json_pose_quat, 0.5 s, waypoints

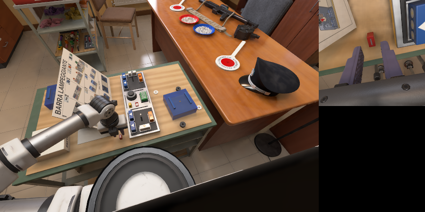R 537 103 67, 0 0 -100, 0 -100 0, 28. Base. Camera 239 -18 675, 54 -15 -83, -26 -97 0
{"arm": {"position": [0.537, 0.103, 0.067], "rotation": [0.001, -1.000, -0.001, 0.000], "gripper": 0.028}, "base": [0.000, 0.000, 0.000]}

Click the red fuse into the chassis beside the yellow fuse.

{"arm": {"position": [0.538, 0.103, 0.036], "rotation": [0.002, -1.000, 0.003, 0.000]}}
